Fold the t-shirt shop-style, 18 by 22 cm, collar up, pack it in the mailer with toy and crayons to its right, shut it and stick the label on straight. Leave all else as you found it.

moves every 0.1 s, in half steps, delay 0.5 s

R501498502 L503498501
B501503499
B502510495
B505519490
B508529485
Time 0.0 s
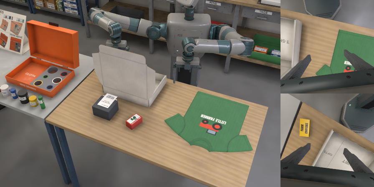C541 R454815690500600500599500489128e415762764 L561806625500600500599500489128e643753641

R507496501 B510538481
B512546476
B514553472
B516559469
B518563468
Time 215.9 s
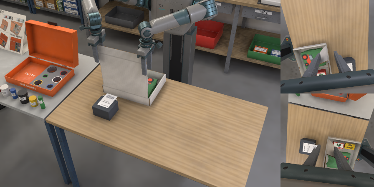C541 R431774646499600500540500592051e414695729 L502774612501600500456500410051e583691637

R524498504 L489498520502494504500
R523498503499504498494 L489498520502494504493
R521498503 L489498518
R519498502497502499490 L491498515501498502493
R514498502497500499493 L492498512
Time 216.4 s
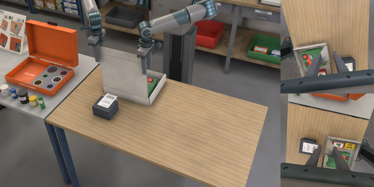C541 R432774646499600500540500592037e414695729 L502774613501600500456500410037e582691637

R513498500497500499497 L493496510499500503494
R511498499499500498496 L493496510499500503496
hold
L496498506501500502500
hold
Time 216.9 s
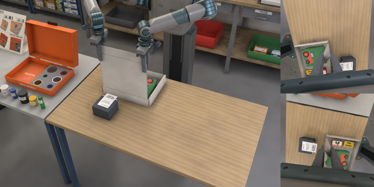C541 R435774646500600500542500591023e415694729 L500774616500600500458500409024e582691638

R507498501500500500495 L497498503501500502495
hold
L497498503
L500498504500500500491
hold
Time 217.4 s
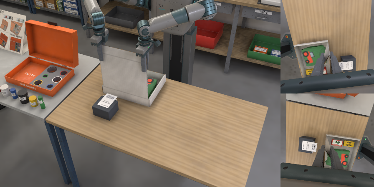C541 R436774646500600500542500591022e415694729 L500774617500600500458500409021e582690638

R505498502499500498496 L500498504500500500507
R504498500499500498490
R503498503
R503498503500500500508
L501498502501500502497
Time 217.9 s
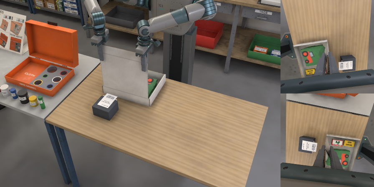C541 R436774646500600500542500591018e415694728 L499774617499600500458500409011e581690638

hold
hold
L503498501500500500500
R503498501500500500512 L503498501500500500513
R502498505 L504498505
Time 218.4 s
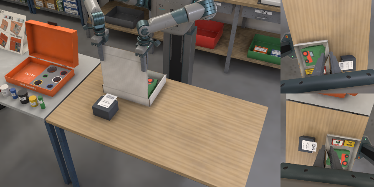C541 R436774646500600500542500591018e415694728 L499774617500600500458500409019e581690638

R503496512500500500511 L509496509500500500523
R505496515 L510496513
R504494518500500500512 L513494514500500500512
R504492518 L514494516
R504492518500502500512 L513494514500500500512
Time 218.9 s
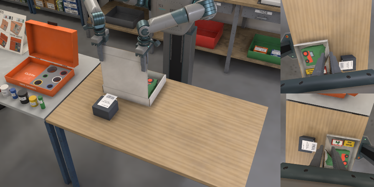C541 R436774646500600500542500591030e415694728 L499774617499600500458500409030e581690638

R505494520 L515494513
R505496520 L515494513499500498500
L512494512
R502496510
L504498505
